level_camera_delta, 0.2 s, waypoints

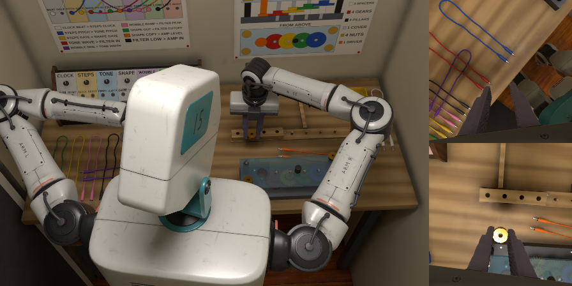R 79 1067 771, 0 100 1, 100 0 -5, 25. L -192 1030 608, 0 100 0, 75 0 -66, 36. Base. Camera 1178, -2 82 57, 100 3 0

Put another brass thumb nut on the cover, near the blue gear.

R590490450499500500475 L500500500500500500500 B500500500
